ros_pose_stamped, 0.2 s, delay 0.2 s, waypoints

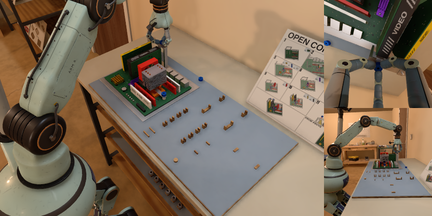R 563 197 128, 0 1 -100, 13 99 1, 14, tips 0 -14 131, 15 6 132, -13 8 131. Base. Camera -37 -581 726, 42 56 -71, 78 -63 -4
pose: {position: {x: 0.5626, y: 0.1974, z: 0.1279}, orientation: {x: 0.063, y: 0.998, z: 0.003, w: 0.001}}
gripper: {position: 0.0142}
thumb: {thumb_x: 0.0000, thumb_y: -0.0145, thumb_z: 0.1312}
index: {index_x: 0.0146, index_y: 0.0062, index_z: 0.1317}
middle: {middle_x: -0.0125, middle_y: 0.0082, middle_z: 0.1313}
base: {forward: 0.0000, left: 0.0000, turn_left: 0.000}

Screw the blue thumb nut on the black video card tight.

pose: {position: {x: 0.5629, y: 0.1984, z: 0.1288}, orientation: {x: 0.519, y: 0.855, z: 0.002, w: -0.001}}
gripper: {position: 0.0001}
thumb: {thumb_x: 0.0000, thumb_y: -0.0053, thumb_z: 0.1249}
index: {index_x: -0.0009, index_y: -0.0001, index_z: 0.1206}
middle: {middle_x: 0.0002, middle_y: -0.0001, middle_z: 0.1212}
base: {forward: 0.0000, left: 0.0005, turn_left: 0.000}
